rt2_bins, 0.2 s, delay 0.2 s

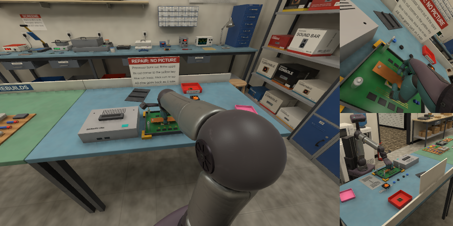R 520 -73 885, -1 -5 -100, 96 -29 0, 17, tips 17 24 107, 17 67 108, 6 44 67, -10 42 59, -22 41 54. Base. Head -24 37. Camera 21 118 1342, 73 -32 -60, -41 -91 0

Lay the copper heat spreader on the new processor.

0 128 129 126 128 128 128 251 128 128 128 128 128 128 128 128 128 128 128 128 128 128 128 128 128 128 128 128
